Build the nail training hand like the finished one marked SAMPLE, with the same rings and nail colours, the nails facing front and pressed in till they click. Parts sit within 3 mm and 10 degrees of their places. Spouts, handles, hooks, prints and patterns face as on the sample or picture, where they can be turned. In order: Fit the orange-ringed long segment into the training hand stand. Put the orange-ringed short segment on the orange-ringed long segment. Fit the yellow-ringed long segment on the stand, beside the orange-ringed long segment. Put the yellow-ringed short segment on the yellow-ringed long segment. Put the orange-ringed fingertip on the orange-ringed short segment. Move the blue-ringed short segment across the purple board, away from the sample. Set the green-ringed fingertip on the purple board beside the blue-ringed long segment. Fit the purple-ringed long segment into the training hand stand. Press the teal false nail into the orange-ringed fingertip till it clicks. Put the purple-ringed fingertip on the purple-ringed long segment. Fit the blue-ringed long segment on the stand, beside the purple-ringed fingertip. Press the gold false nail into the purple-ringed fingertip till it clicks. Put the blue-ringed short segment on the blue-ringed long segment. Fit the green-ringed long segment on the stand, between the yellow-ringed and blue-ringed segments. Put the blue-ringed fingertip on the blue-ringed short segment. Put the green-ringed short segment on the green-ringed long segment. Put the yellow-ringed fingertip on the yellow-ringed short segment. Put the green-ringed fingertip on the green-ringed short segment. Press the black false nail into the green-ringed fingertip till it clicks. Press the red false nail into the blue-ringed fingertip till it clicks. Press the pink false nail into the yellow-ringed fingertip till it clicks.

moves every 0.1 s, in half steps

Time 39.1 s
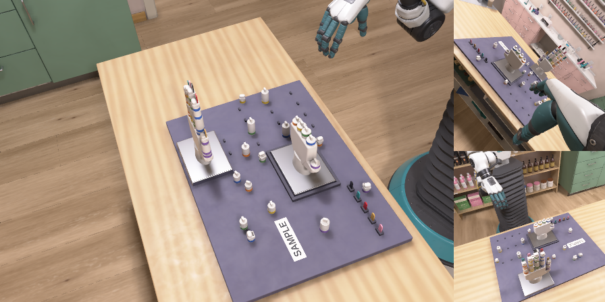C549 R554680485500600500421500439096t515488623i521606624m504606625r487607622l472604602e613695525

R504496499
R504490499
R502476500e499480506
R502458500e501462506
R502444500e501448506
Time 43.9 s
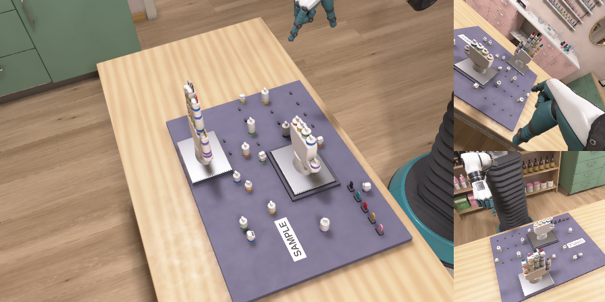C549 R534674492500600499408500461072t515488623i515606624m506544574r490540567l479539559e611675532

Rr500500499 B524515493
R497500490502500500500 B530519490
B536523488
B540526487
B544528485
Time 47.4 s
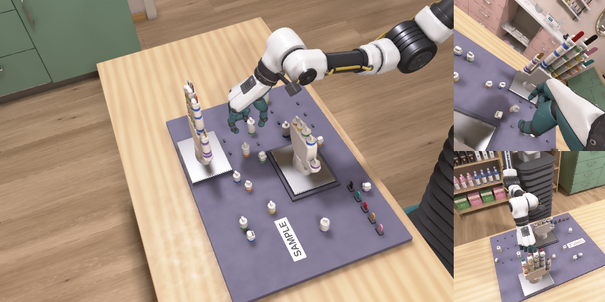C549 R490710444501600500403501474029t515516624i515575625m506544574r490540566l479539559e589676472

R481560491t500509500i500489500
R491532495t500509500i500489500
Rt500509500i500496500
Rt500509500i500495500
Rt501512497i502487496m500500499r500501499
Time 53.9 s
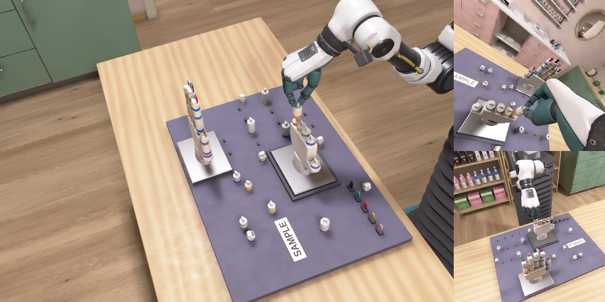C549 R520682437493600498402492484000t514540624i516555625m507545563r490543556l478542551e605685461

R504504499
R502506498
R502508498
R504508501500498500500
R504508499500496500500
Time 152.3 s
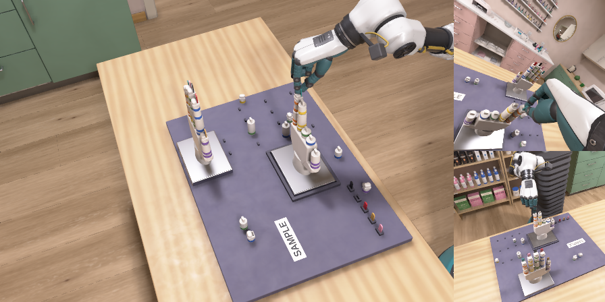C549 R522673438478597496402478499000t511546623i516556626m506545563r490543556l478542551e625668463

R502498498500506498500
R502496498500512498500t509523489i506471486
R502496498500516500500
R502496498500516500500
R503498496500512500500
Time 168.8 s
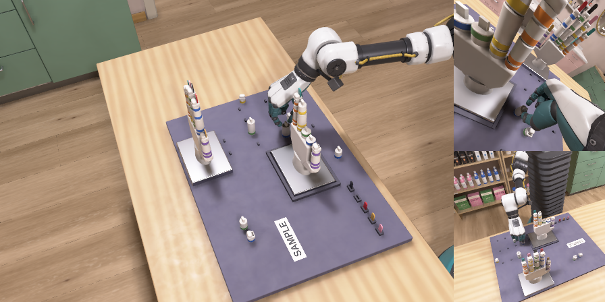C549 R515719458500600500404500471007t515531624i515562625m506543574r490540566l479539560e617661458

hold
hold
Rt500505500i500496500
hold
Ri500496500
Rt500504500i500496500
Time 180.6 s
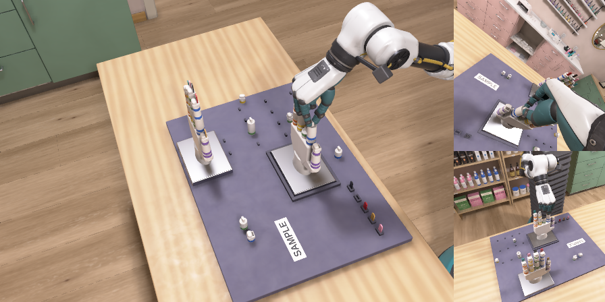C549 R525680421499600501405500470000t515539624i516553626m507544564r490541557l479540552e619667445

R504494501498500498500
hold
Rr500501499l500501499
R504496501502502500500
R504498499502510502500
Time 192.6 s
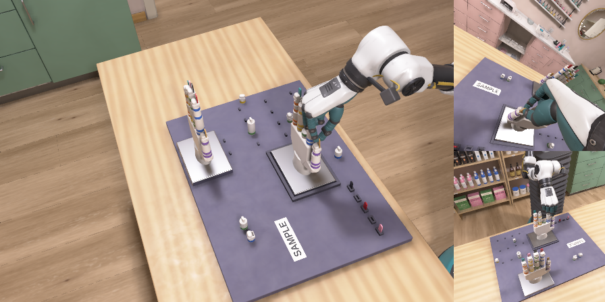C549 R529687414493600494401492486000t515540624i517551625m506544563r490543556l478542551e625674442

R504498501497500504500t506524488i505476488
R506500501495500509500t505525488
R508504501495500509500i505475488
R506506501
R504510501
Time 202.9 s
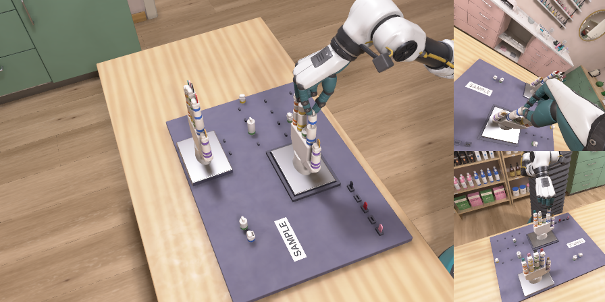C549 R525672421496600498401496484000t514538624i517552625m507545563r490543556l478541551e617666443

R504502503497500506500
R504504501
R504508499
R504508499t507524489l500501500
R504508499502498500500
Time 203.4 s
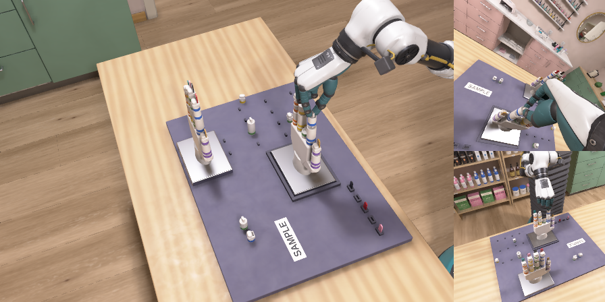C549 R525674421494600497402493484000t514538624i517552625m507545563r490543556l478542551e619667445

R505510497502496500500
R505514497
R504516499
R504520499
R504522499
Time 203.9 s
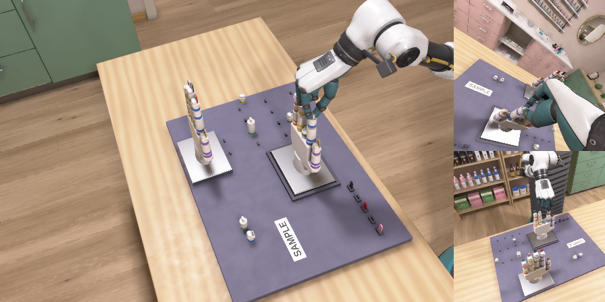C549 R526675421493600497402492482000t515539623i517552626m507545563r490543556l478542551e619668445

R504524499
R504524499
R504528499
R502532498t503522490i505474487
R502536498
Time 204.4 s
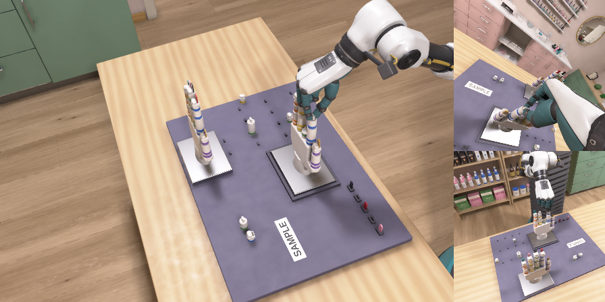C549 R526676421491600497402491482000t514539623i517552626m507545563r490543556l478542551e620669446

R502542498
R502546498
R496500497500500498500
R498500498501500496500
hold
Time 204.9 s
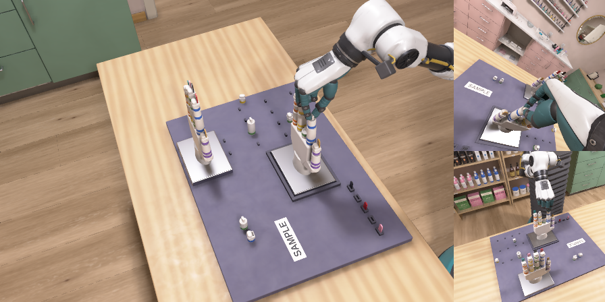C549 R525676421492600497402492482000t514538623i517552625m507545563r490543556l478542551e620668446

hold
hold
hold
hold
R502496498
hold
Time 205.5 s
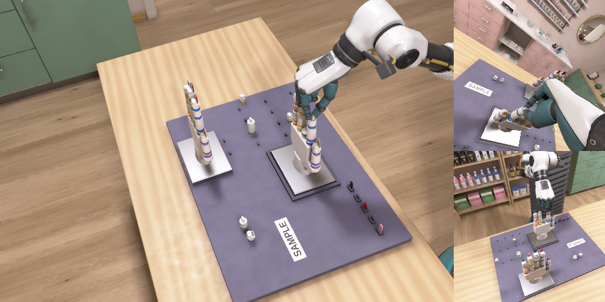C549 R525676421492600497402492482000t514538623i517552625m507545563r490543556l478542551e620668446

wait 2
Rt504520492i504479490
Rt502509498i502491497
Rt500499500i500501500
Rt500497500i499503500
Rt500495500i499504500
Rt501492500i499510499m500498503r500499504l501498502
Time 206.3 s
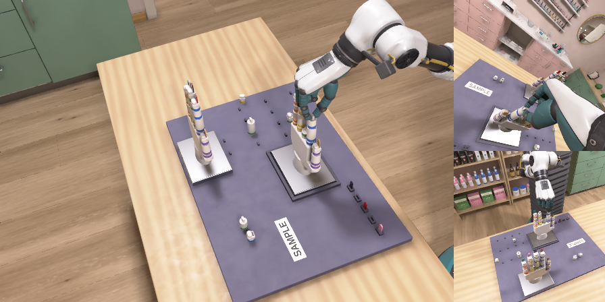C549 R525676421493600497402492482000t513535623i516555626m507545563r490543556l478542551e620668445

Rt502491500m500497504l500499503
Rt502492501i499506500m500499507r500498507l501498505
Rt501500501l500499503
R504480501500500498500t500503501m500500504r500501503
R504460499503500496500t500504500i500499500m500500502r500500502l500500502
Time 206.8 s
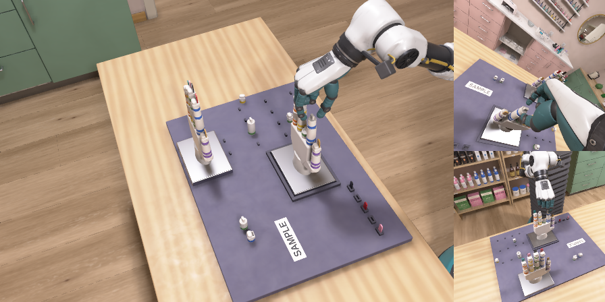C549 R525675421493600497402493482010t515528624i515563626m507543571r490541563l478540556e619668445

R504444499503500492500m500500502r500500502
R503442496504500488500m499500502
R502456498503500490500r500499501l500500502
Rm500501502r500499501
hold
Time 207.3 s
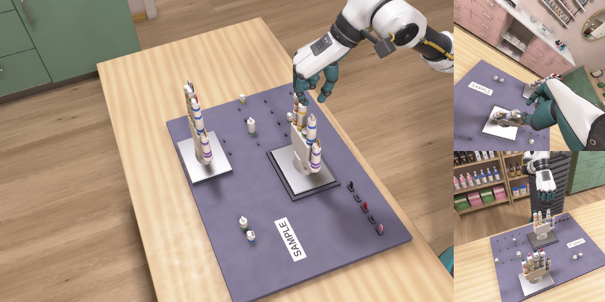C549 R526664420500600500402500482007t515531624i515563626m506543573r490540566l478540559e613661441

Rm500501501
Rl501499501
hold
hold
B504497500
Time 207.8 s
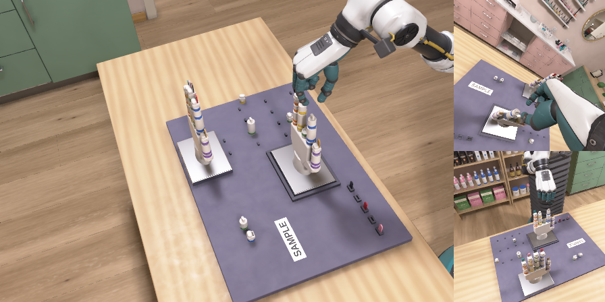C549 R526665421500600500402500482008t515531624i515563625m506543574r490540566l479539560e613661441

B512489500
B522481500
B531473501
B538468501
B540466501
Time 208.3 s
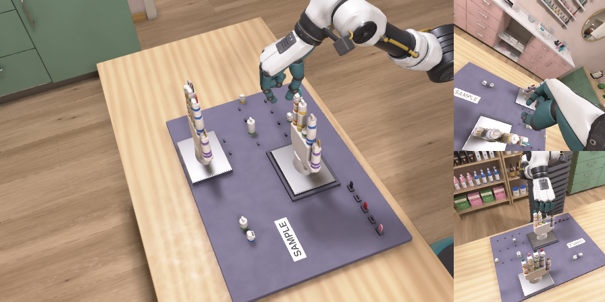C549 R506665424500600500402500482008t515531624i515563625m506543574r490540566l479539560e597661444

B540466500
B536469500
B530475501
B521482501
B512490500
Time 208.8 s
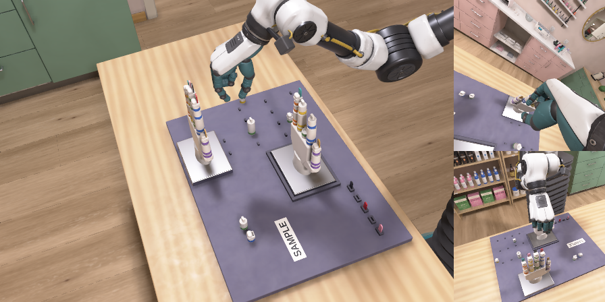C549 R485665428500600500402500482007t515531624i515563625m506543574r490540566l479539560e574662448

hold
hold
hold
hold
hold
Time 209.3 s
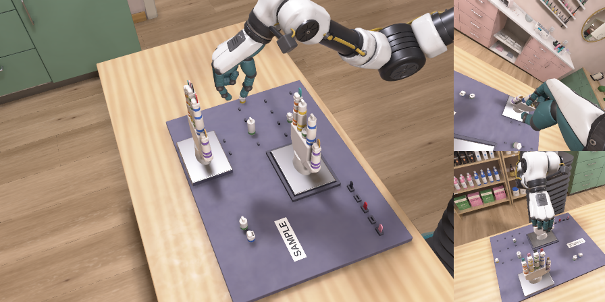C549 R486664428500600500402500482007t515531624i515563625m506543574r490540566l479539560e573661448

hold
hold
hold
hold
hold
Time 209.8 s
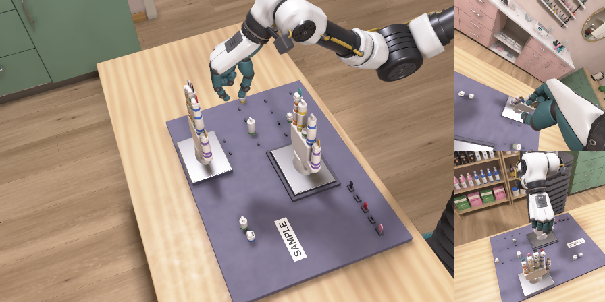C549 R485664428500600500402500482007t515531624i515563625m506543574r490540566l479539560e573661448

R505498509
R507506523
R511528540500498500500
R513550550500494500500
R514570557500492500500
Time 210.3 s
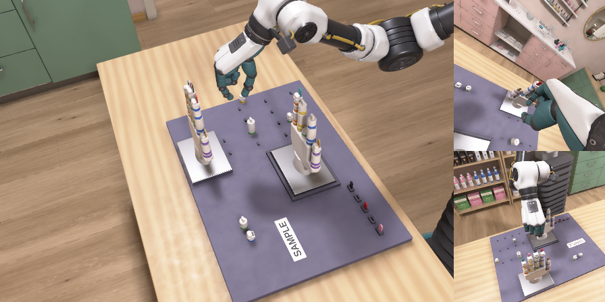C549 R487672437500600500402500479007t515531624i515563625m506543574r490540566l479539560e576664458

R514576558500492500500
R516582559500492500500
R516582559500490502500
R516584559500490502500
R514584558500492500500
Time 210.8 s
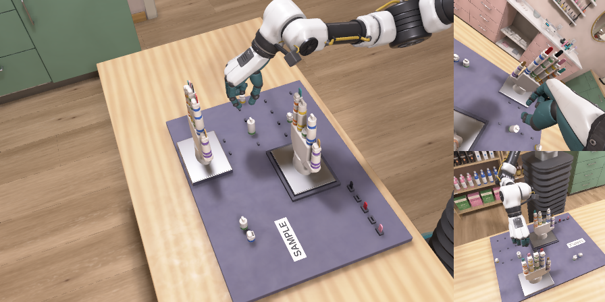C549 R490695452500600500404500471007t515531624i515563625m506543574r490540566l479539560e587666479

R513584554500492500500
R512580548500492500500
R511568538
R509552525500498500500
R505526511
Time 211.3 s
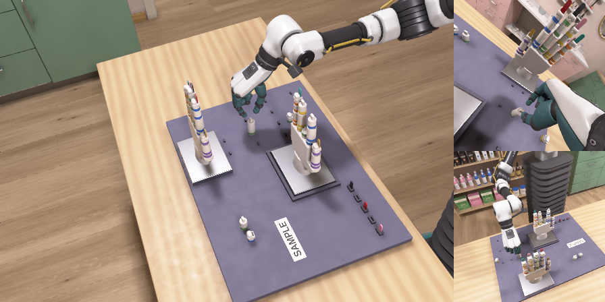C549 R492713463500600500406500467007t515531624i515563625m506543574r490540566l479539560e594666486

R504508503
hold
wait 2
R500504498500502502500
R500512498500506502500
R502516498
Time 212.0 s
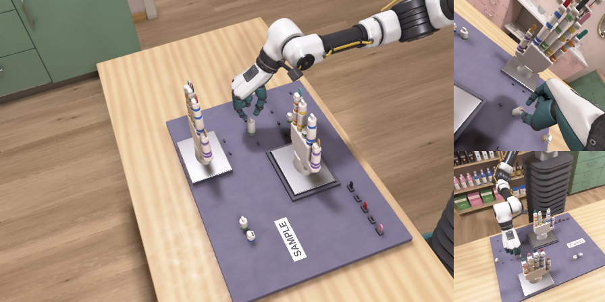C549 R492715463500600500405499468007t515531624i515563625m506543574r490540566l479539560e594668486

R502514498
R502510498
R500504498
hold
R502498498
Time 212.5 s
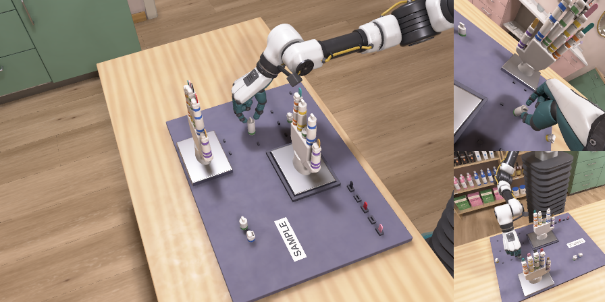C549 R492718463500600500405499469007t515531624i515563625m506543574r490540566l479539560e594669484

hold
Rt500504500i501495500
hold
Rt500504500i501495500
Rt500504500i500495500
Rt500504500i500495500
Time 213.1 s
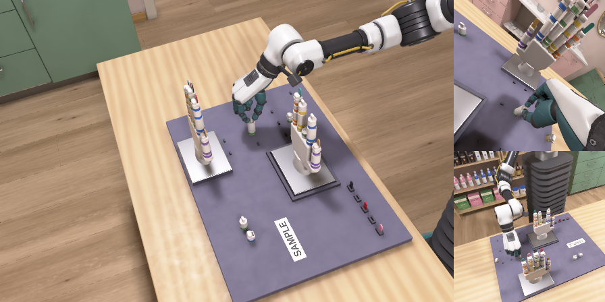C549 R492718463499600500405499469000t516536624i516556626m506543574r490540566l479539560e595669484

Rt499504500i500494500
Rt500504500
Rt501508497i502490496m500500499r500500499l500500499
Rt502517493i504482492m500500497r500500497l500500497
Rt503525488i505475487l501500497
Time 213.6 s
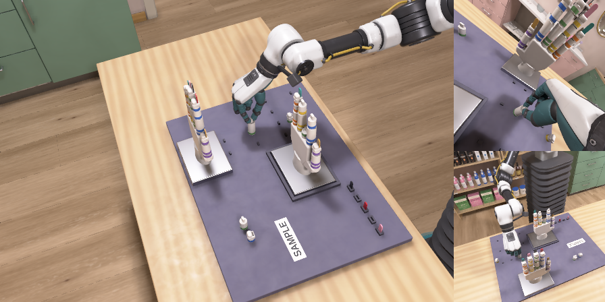C549 R492718463499600500405499469000t516539624i523554626m506544572r490540564l479539558e595669484

Rt502523490m500500497r500500497
Rt502524490m500500497r500500497l501501497
Ri503473487m500500497
Rm500500497r500500497l500500498
Rm500500497r500500497l500500498
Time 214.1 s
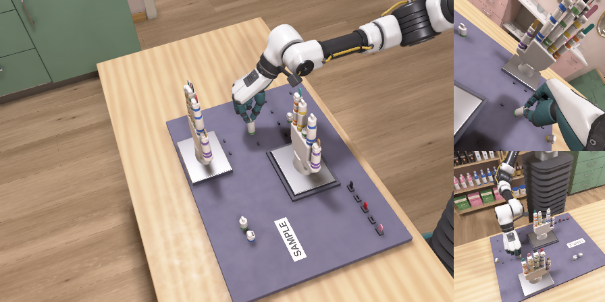C549 R492718462499600499405499469000t513539624i516554626m506544568r490540560l479539554e595669484

R504496503
R504488503m500500497r500501498l500501498
R504478501
R505464495
R508454485t504523489i505473486m500501498r499501499l500501499
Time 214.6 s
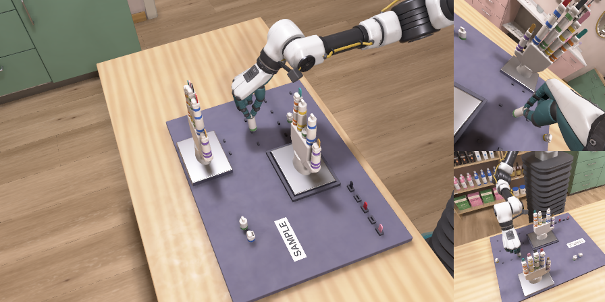C549 R492714462499600500405499469000t512538624i516552626m506544564r491541558l479540552e595668486

R513446461
R519442438t506525489i504476488m500501499
R523442418500502498500t509526489i503480490r500501499l500501499
R527440409500504500500
R529438407500504500500t512525489r500502499
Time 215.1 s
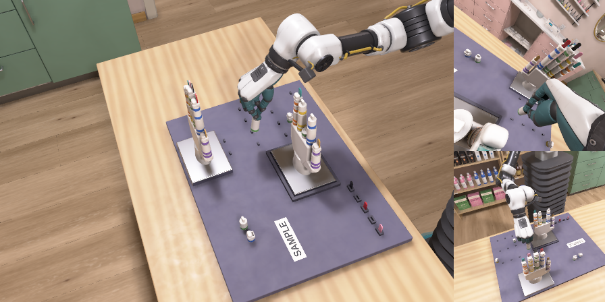C549 R498699444499600500404499471000t507550619i519539620m506545563r490542556l478542551e594671481

R531438407500506500500t513519492i503483490
R537438410500508500500t508510496i502491495
R544436417500508502500i502492496
R556434433500506502500
R565436454500506500500
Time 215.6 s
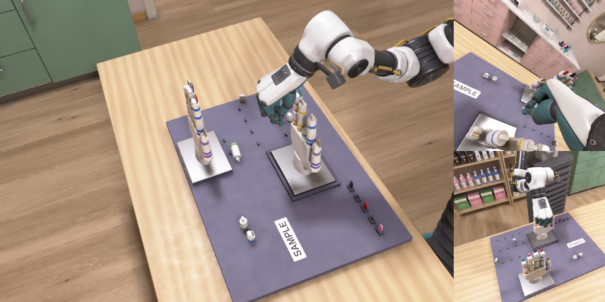C549 R509683424498600499403498477000t509551619i519537619m506545563r490543556l478542551e593679460

R573444486
R573454510
R564472519t507504499i500498499m500501498r500501498l500501499
R548486517t506496503i499506502m500501497l500501498
R527494508t506491505i499511503m500500499r500501499l500500499
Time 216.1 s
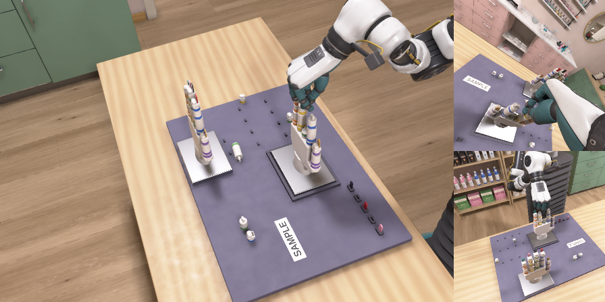C549 R524675426498600499402498478000t509550620i519539620m506546561r490544554l478543549e597680466

Rt505492504i499510503m500499503r500499502l501498502
R501498496m500499505r500498504l501498504
Rt505493503i500508504m500499505r500498504
Rt504492503r500499503l501499503
Ri501508504m500499502
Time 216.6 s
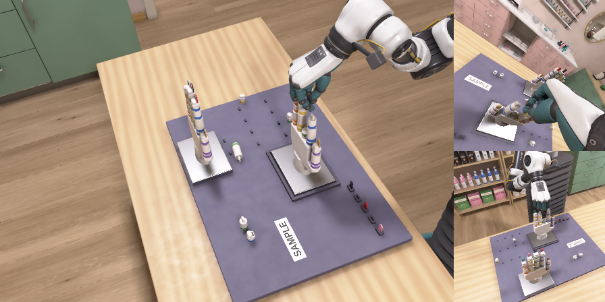C549 R524676426498600500402498478000t509549621i519541620m506544566r490542559l479540554e598679467

R502494498m500500502r500500501
R502484498r500500501l500500501
R502470498t503494502m500500501
R501458496
R501454496i501506503
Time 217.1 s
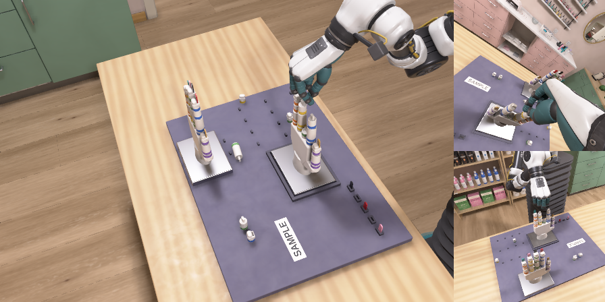C549 R524669426498600499402498478000t509547621i520543622m506544568r490542560l478540555e595678467

R494456501
R483466506t503495502i502505502
R459490517494500499500t502491502i501508502m500500501r500499501l500500501
R438518526488500498500t502485503i500516503m500500504r500500502l500500502
R422542536482500500500t502482502i499521502m500500506r500500502
